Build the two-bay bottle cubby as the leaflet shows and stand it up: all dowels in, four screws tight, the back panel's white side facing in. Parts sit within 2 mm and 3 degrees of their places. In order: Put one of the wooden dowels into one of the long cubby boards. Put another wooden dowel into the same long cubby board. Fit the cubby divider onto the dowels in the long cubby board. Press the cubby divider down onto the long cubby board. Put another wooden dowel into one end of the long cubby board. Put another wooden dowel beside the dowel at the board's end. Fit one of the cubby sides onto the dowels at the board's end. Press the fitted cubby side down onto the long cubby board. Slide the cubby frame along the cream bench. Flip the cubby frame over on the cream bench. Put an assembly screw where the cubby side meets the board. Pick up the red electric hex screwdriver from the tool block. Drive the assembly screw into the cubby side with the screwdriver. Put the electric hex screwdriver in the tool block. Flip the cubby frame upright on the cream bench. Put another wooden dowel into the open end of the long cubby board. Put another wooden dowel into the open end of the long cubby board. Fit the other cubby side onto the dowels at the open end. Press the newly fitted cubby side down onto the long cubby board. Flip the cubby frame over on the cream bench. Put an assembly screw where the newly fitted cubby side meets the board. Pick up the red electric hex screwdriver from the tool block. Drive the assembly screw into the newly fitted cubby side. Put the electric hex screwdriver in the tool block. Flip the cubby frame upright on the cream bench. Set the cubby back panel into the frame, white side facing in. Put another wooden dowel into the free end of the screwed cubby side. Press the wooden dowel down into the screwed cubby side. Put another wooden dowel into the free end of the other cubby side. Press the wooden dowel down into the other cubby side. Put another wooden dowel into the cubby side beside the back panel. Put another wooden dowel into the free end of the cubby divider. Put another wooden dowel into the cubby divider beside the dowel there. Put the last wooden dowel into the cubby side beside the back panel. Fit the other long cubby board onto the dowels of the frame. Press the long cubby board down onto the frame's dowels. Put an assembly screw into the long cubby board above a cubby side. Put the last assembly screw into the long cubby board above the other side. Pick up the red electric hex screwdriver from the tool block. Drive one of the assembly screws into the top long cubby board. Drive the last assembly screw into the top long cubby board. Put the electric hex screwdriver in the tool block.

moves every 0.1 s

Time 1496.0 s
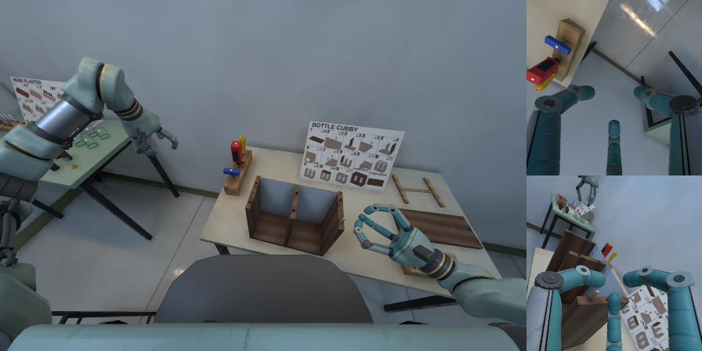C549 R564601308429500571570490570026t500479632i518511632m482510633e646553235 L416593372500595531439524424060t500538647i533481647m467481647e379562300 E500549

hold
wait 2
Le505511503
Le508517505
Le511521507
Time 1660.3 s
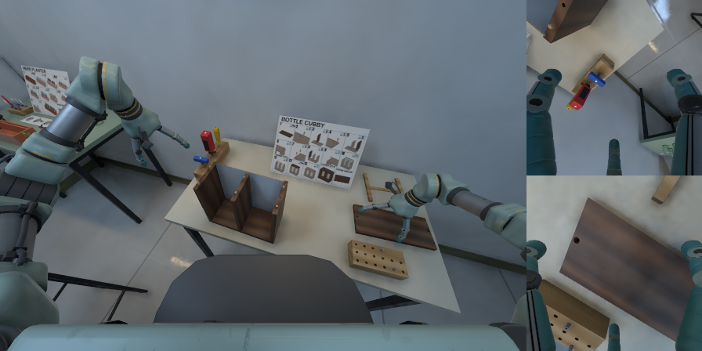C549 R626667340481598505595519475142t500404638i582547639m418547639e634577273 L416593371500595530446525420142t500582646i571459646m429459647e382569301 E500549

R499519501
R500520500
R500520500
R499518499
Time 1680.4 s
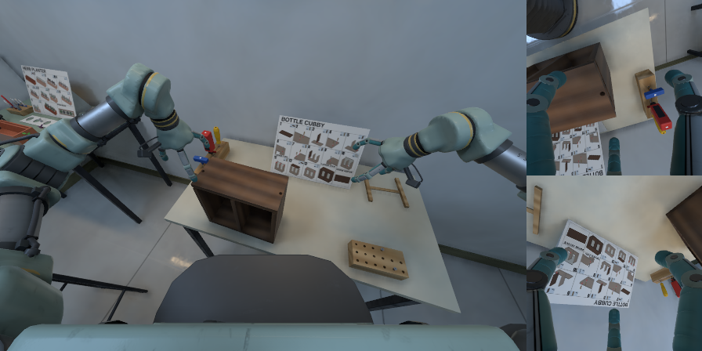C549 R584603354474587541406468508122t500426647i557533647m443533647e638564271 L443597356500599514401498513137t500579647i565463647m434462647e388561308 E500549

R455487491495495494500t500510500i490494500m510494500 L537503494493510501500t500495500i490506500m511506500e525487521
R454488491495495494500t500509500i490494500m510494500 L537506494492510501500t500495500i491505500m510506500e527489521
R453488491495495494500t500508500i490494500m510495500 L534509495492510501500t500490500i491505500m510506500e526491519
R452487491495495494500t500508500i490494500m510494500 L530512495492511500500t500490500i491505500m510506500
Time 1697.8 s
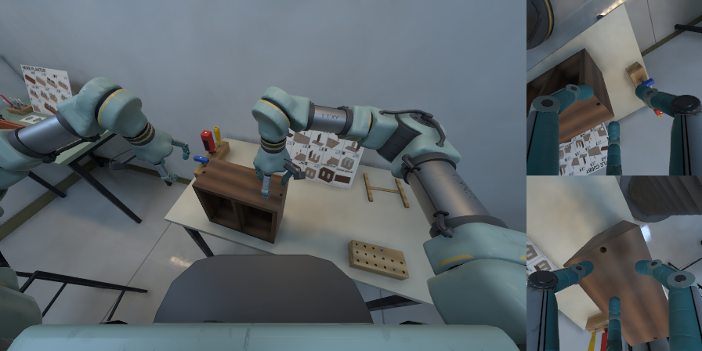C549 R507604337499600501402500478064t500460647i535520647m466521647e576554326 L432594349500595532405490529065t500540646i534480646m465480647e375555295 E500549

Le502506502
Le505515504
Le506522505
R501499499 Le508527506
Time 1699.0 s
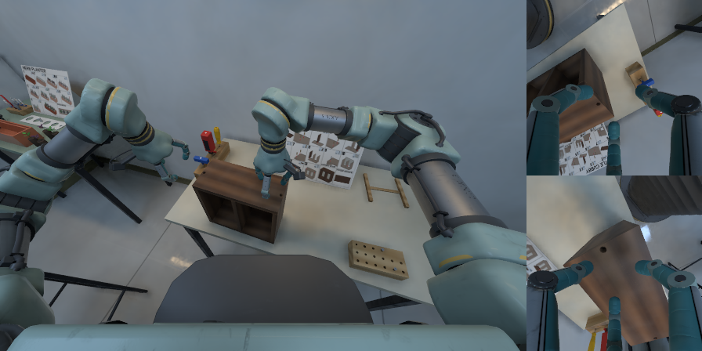C549 R507604337499600501402500478064t500460647i535520647m466521647e576555326 L432595349500595532405490529065t500540646i534480646m465480647e380571297 E500549

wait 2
Rt500498501i502501501m498501501
Rt500488503i511506502m489506502
Rt500475503i523514502m476513502
Rt500464500i531518500m469517500
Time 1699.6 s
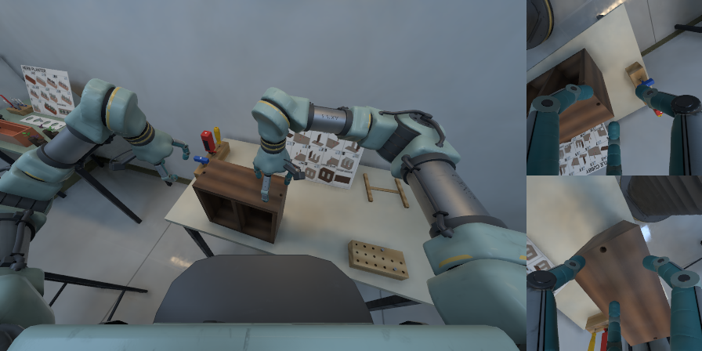C549 R507604337499600501402500478099t500442650i550529650m450529650e576555326 L432595349500595532405490529065t500540646i534480646m465480647e380571297 E500549

Rt500473498i526515497m474515497
Rt500482497i516509497
Rt500493498
hold
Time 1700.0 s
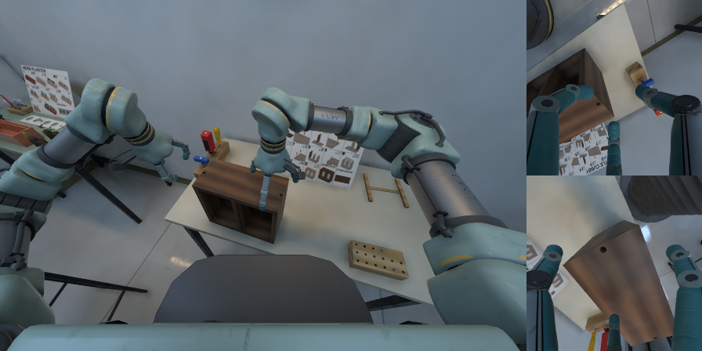C549 R507604337499600501402500478142t500418647i571541647m430541647e576555326 L432595349500595532405490529065t500540646i534480646m465480647e380571297 E500549

hold
B500503498
B501511491
B503522481
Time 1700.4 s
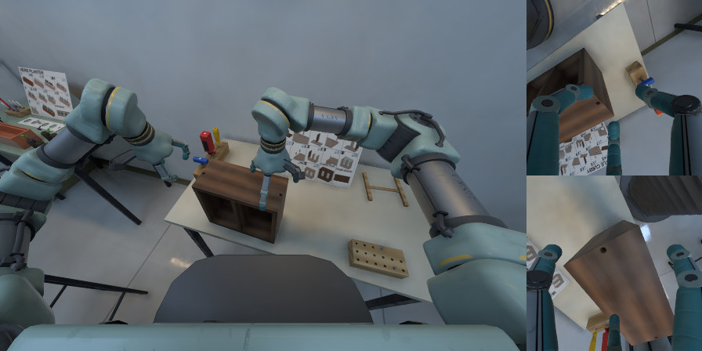C549 R506604337499600501402499478142t500418647i571541647m430541646e575555326 L432594349499595532405490529065t500540646i534480646m465480647e379571297 E500549

B504533471
B506543463
B507552456
B508557451
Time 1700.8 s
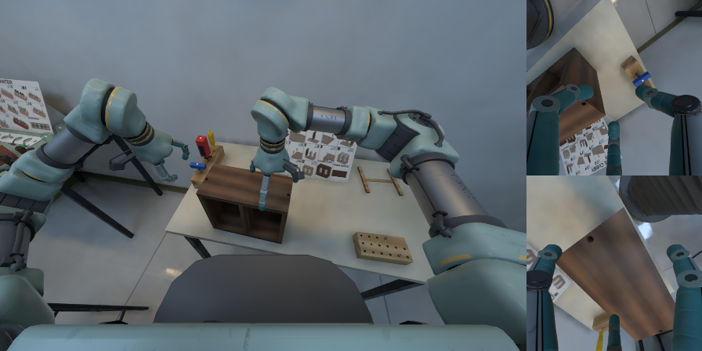C549 R506604337499600501402500478142t500418647i571541647m430541646e576555327 L432595349500595532405490529065t500540646i534480646m465480647e381571295 E500549

B508559449
B509559449
B509557451
B508552455
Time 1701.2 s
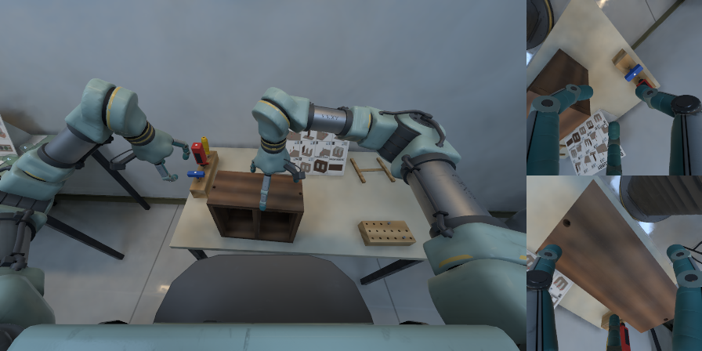C549 R507604337500600501402500478142t500418647i571541647m430541646e578555327 L433595349500595532405490529065t500540646i534480646m465480647e382571295 E500549

B506545461
B504535469
B503524479
B501512490
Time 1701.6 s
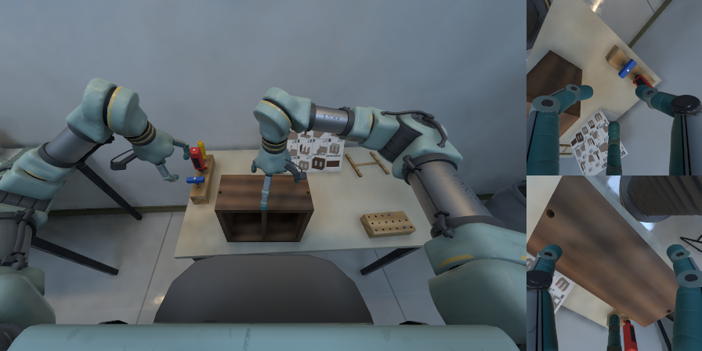C549 R508604336500600501402500478142t500418647i571541647m430541646e579555325 L434595349500595532405490529065t500540646i534480646m465480647e382571297 E500549

hold
hold
hold
hold
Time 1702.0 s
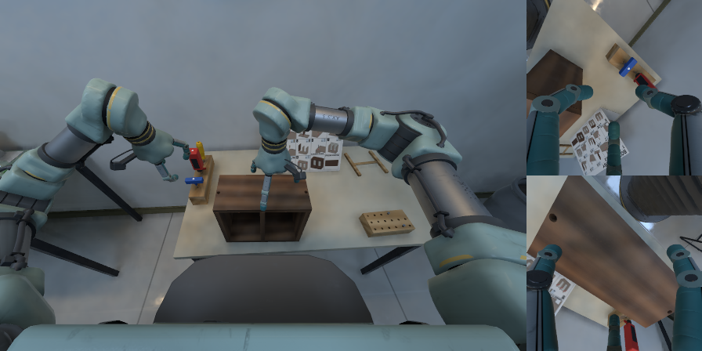C549 R507604337499600501402499478142t500418647i571541647m430541646e576555326 L432594349500595532405490529065t500540646i534480646m465480647e379571298 E500549

L497500499
hold
hold
hold
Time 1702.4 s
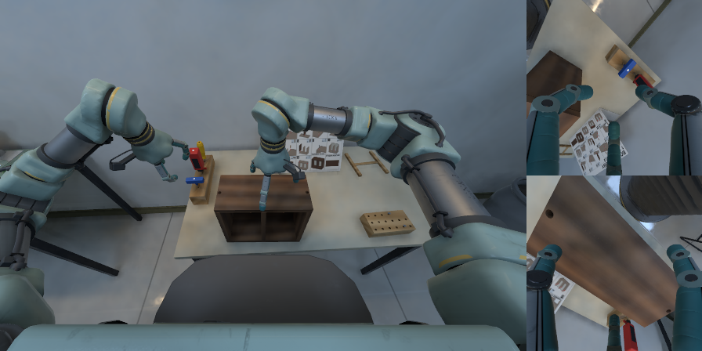C549 R507604337500600501402500478142t500418647i571541647m430541646e576555326 L432595349500595532405490529065t500540646i534480646m465480647e380571297 E500549

hold
hold
hold
hold
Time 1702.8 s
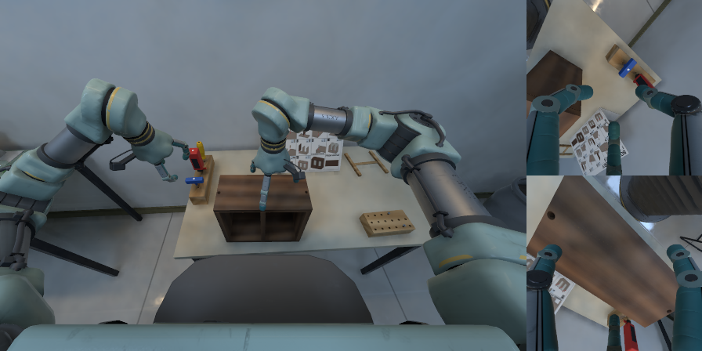C549 R507604337499600501402500478142t500418647i571541647m430541646e576555326 L432595349500595532405490529065t500540646i534480646m465480647e380571297 E500549

R506488499500502500500t500506500i495497500m505497500
R514477499500505500500t500512500i489494500m511494500
R524471500500509500500t500511500m510494500
R531473500500512500500t500509499i491495499m510494499
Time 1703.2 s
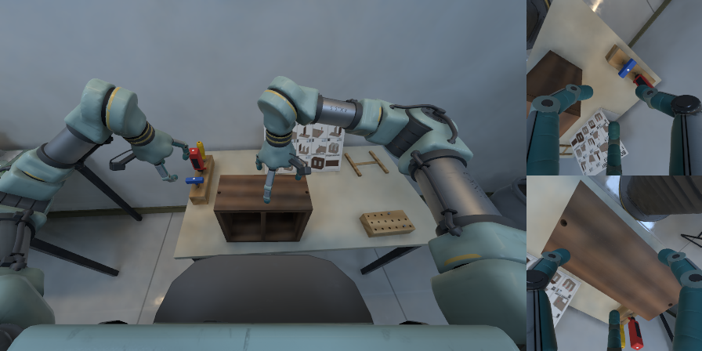C549 R511598337500600501401500484124t500430647i561535647m440535647e579552325 L432595349500595532405490529065t500540646i534480646m465480647e380571297 E500549

R538479501500514500500t500506500i491495500m510494500
R542484502500515500500t500505500i490494500m510494500
R546488502500517500500t500506500i490494500m511494500
R548492502500518500500t500507500i490494500m511494500
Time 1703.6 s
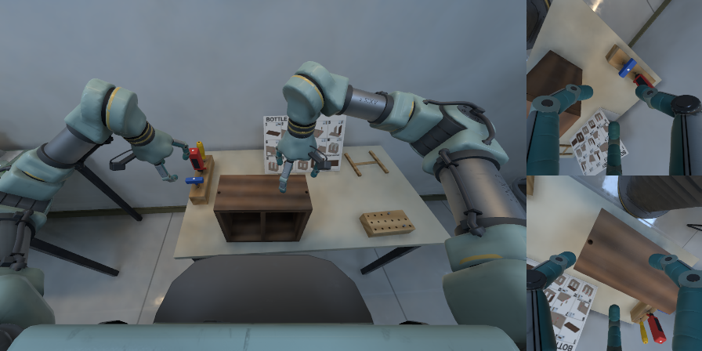C549 R524593338500600501400500501101t500437647i549529647m452528646e589549321 L432595349500595532405490529065t500540646i534480646m465480647e380571297 E500549

R549495502500518500500t500508500i490494500m510494500
R549498502500518500500t500508500i490494500m510494497
R549500502499518500500t500508500i490494496m510494493
R548502502499518500500t500509500i490494491m511494489
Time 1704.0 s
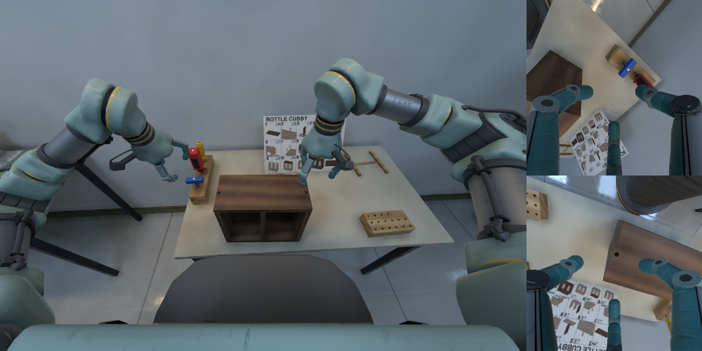C549 R539593339500600501402499520074t500447647i537521645m466520642e602549315 L432595349500595532405490529065t500540646i534480646m465480647e380571297 E500549

R550504502499518500500t500509500i489494487m511494489
R551505502500519500500t500511496i490494490m510494493
R553507503500519500500t500512491i490494494m509494496
R554509503500520500500t500512488i491495498m509495499
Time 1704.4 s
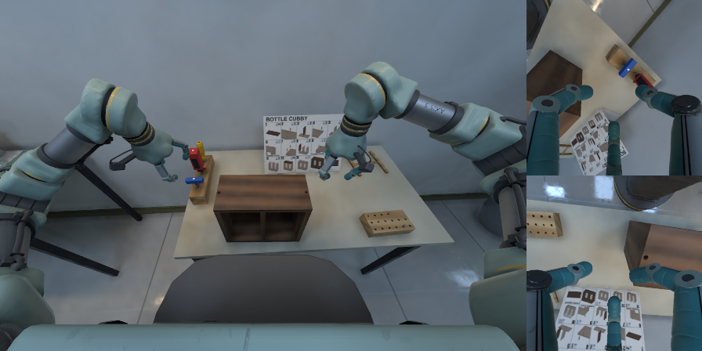C549 R555595340499600501408499540046t500462641i524514633m477513633e614551307 L432595349500595532405490529065t500540646i534480646m465480647e379571297 E500549

R552510502500519500500t500511489i490494499m505497499
R549511502500518500500t500510494i495497500m505497500
R549512502500518500500t500508498i495497500m504498500
R550514503500519500500t500506500
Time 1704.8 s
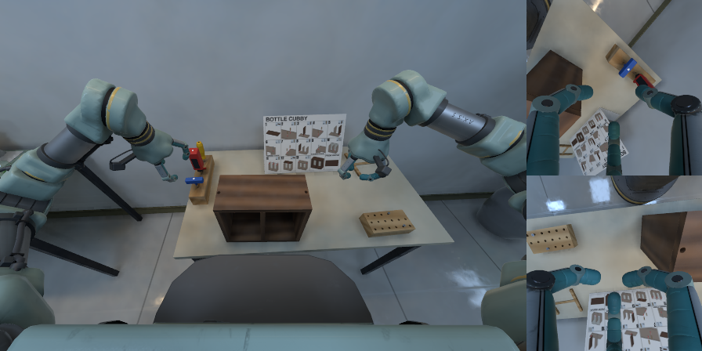C549 R570599341499600501418499558027t500474633i517510633m483510633e623553297 L432595349500595532405490529065t500540646i534480646m465480647e379571297 E500549

R552516503500519499500t500505500
R552518502500519499500t500506500
R549518502500518499500t500503498i497498498m502498498
R547519502500517500500t500508496i491495494m509494494
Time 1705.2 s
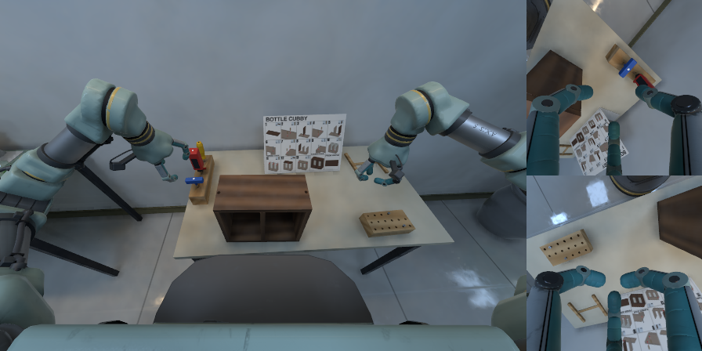C549 R586605342500600500432500573020t500479632i514508632m485508632e630556288 L432595349500595532405490529065t500540646i534480646m465480647e379571298 E500549

R546520502500518500500t500502499i498499499m502499499
R548523502500518500500t500506498i494497496m506497496
R548525502500518500500t500499502i505503503m495503503
R547526502500517499500i505503503m495503503
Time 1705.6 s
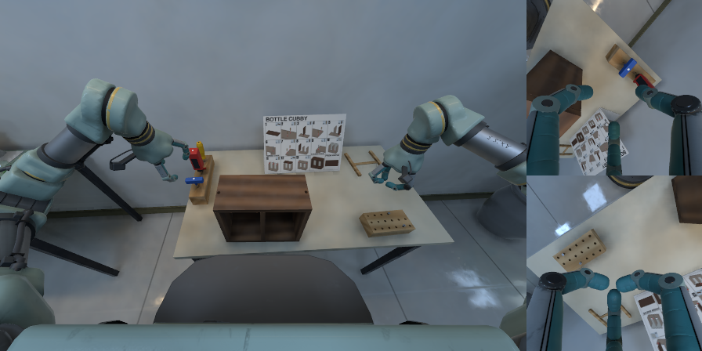C549 R601612343499600500447500585012t500484631i511507630m489507630e634559281 L432595349500595532405490529065t500540646i534480646m465480647e379571298 E500549

R543526502501516499500
R540527502501515499500
R539529501501515500500
R540532501500515500500
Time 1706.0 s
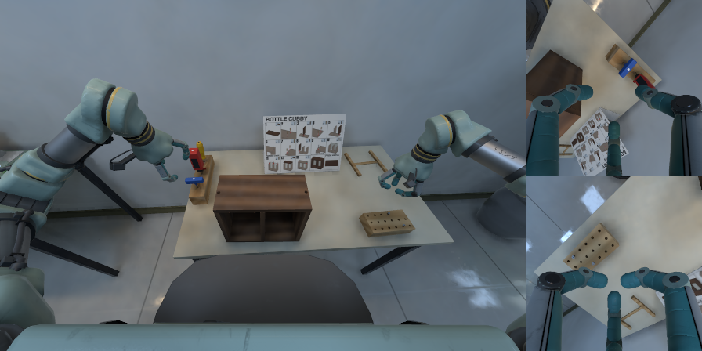C549 R614621344499600500462500592020t500482632i515509633m485509632e636562276 L432595349500595532405490529065t500540646i534480646m465480647e379571298 E500549

R539535501500515500500
R537537502500514499500
R533538501500513499500
R529538501500511499500
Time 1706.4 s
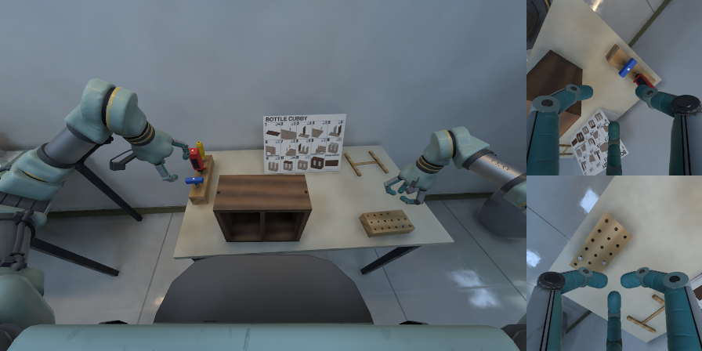C549 R626633344500600500477500597020t500482632i515509633m485509632e636566275 L432595349500595532405490529065t500540646i534480646m465480647e379571298 E500549

R526539501501510499500
R523542501501509500500
R519547500501508500500
R517552499500507500500
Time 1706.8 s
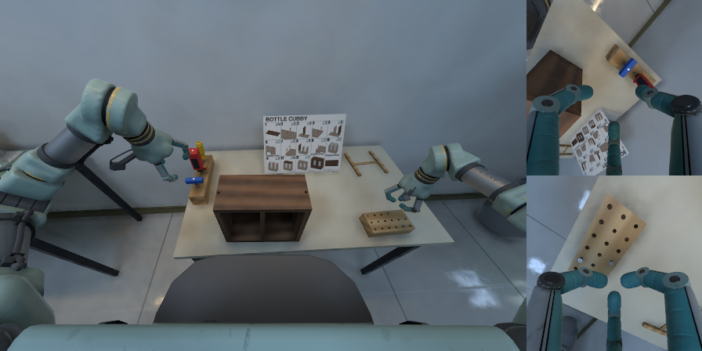C549 R633647345499600500486500599020t500482632i515509633m485509632e634572275 L432595349500595532405490529065t500540646i534480646m465480647e379571298 E500549

R512550499500506499500
R509544499
R505529499
hold
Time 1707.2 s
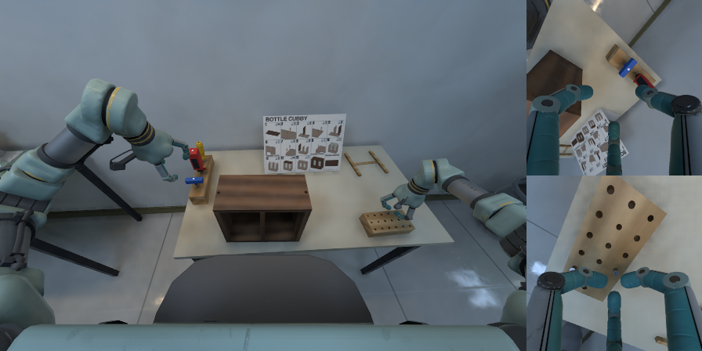C549 R636661345500600500490500600020t500482632i515509633m485509632e631580277 L432595349500595532405490529065t500540646i534480646m465480647e379571297 E500549

R500504499
hold
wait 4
R498498499
hold
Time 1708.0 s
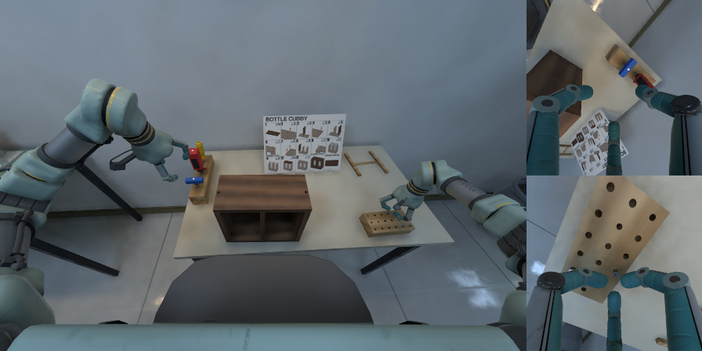C549 R636662345500600500490500600020t500482632i515509633m485509632e630580278 L432595349500595532405490529065t500540646i534480646m465480647e379571298 E500549

hold
hold
R498506500
R497513501501501501500
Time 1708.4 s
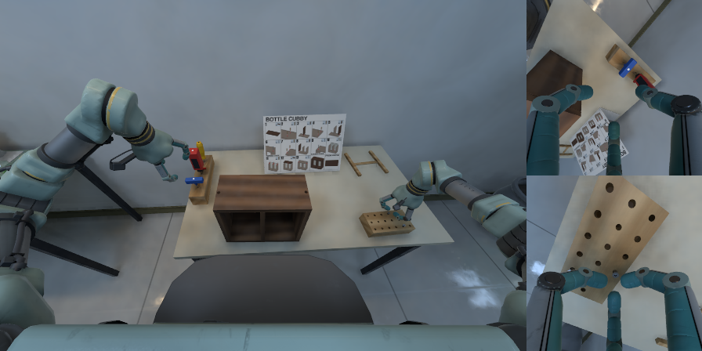C549 R636662345500600500490500600020t500482632i515509633m485509632e630581278 L432595349500595532405490529065t500540646i534480646m465480647e379571298 E500549

R497520501
R498520500
R499515500500500500500
hold
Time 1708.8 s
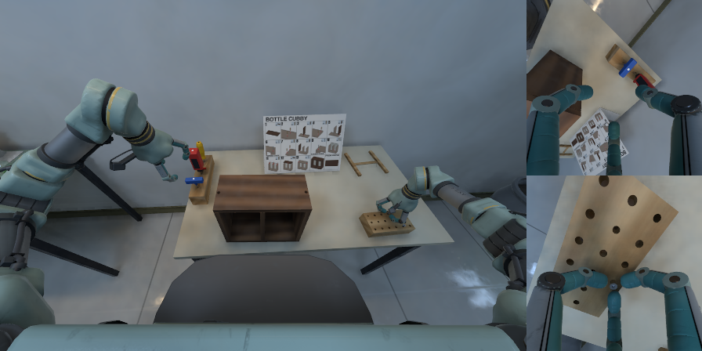C549 R636669345499600500491500600020t500482632i515509633m485509632e628584279 L432595349500595532405490529065t500540646i534480646m465480647e379571298 E500549

R499502499
hold
Rt500504500i496498500m503498500
Rt500505500i496497500m504498500
